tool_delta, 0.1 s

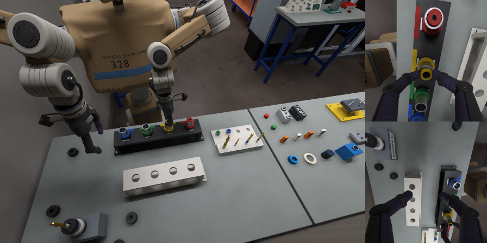R -251 447 252, 0 100 0, -21 0 98, 52, tips 0 -35 146, 0 34 146. L -52 580 427, 3 100 -1, 36 -2 -93, 19, tips 0 18 146, 0 -17 145. Base. Camera 738, 2 81 59, 100 -2 0

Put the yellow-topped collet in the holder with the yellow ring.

R500500500500500500501t500499500i500500500 L500500500500500500505t500504500i500496500 B500500500
